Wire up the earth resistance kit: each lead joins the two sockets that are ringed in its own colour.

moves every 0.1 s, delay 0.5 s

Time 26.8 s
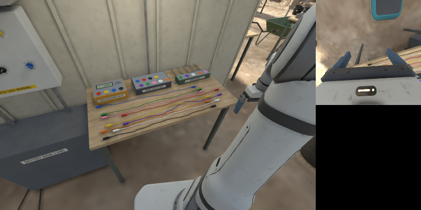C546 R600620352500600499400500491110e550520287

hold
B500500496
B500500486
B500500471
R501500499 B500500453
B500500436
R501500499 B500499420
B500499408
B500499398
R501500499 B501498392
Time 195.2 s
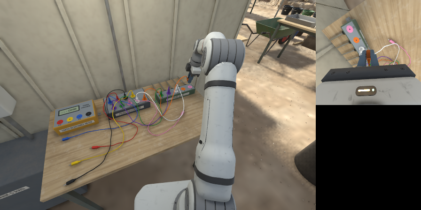C546 R549639438482598508502509400012e546556345

R500536502499503507500
R499524500
R500514499
R500506500
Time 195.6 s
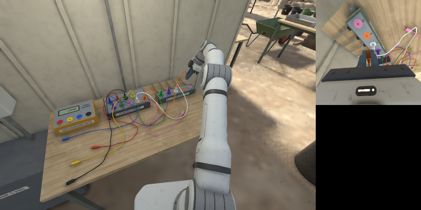C547 R549650452456590505491501400012e554584359

hold
hold
hold
R500505500
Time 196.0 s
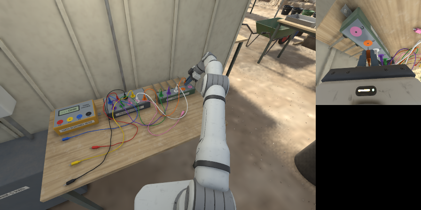C547 R549661452450587505489500401012e556592361

R499511500
R497511500
R495507500
R496503500
R499504500
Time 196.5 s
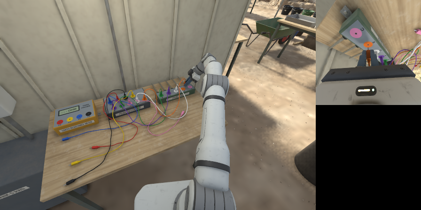C546 R549662453451587506489500401012e556592361

R501504500
R500505500
R500504500
hold
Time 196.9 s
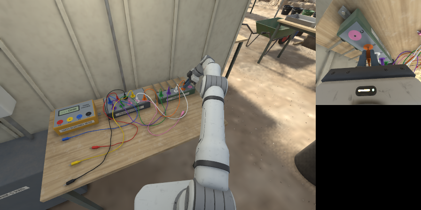C546 R547666453451587505489500401012e556593361

R500502500500500500500
hold
hold
R500505500
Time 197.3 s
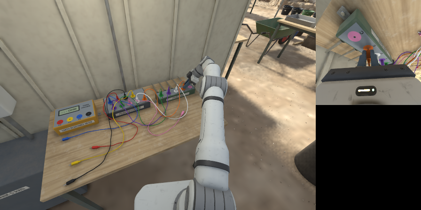C546 R547667453450587506489500401012e556594362

R500508500
R500511500
R500514500
R500516500
R500515500
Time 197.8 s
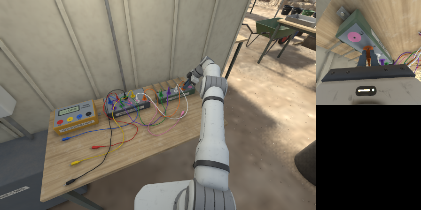C546 R547668453450587506489500401012e556595362

R500516500
R500515500
R500511500
R500506500
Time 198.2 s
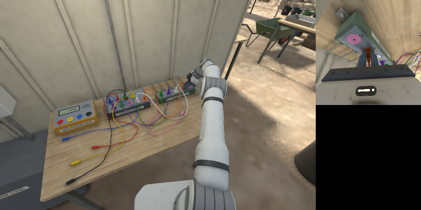C546 R547669453450586506489500401012e556596363

R500502500
R500499500
hold
hold
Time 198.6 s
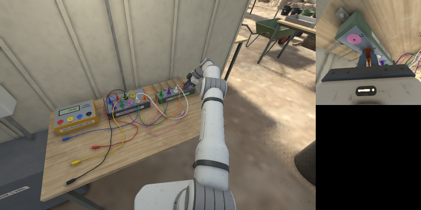C546 R547669453449586506489500401012e556596363

R500498500500500500512
hold
hold
hold
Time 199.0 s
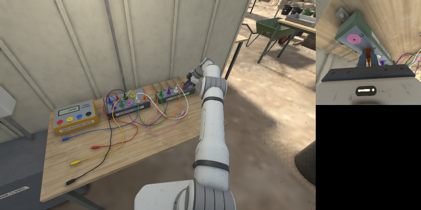C546 R547669453450587505489500401012e556595362

R502498499
R504493499
R510483498501499499500
R517471497502498498500
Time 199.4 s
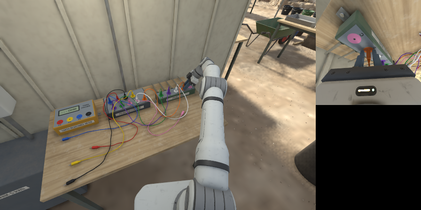C546 R547669453450587505489500401024e556595362

R518465491504496493500
R512469480506493487500
R504475470509490482500
R497483461510487479500
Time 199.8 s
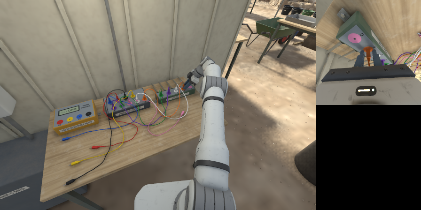C547 R549666452451587505489500401024e557593361

R493489455511486476500
R488494452511485475500
R486497451511485475500
R486499452511486476500
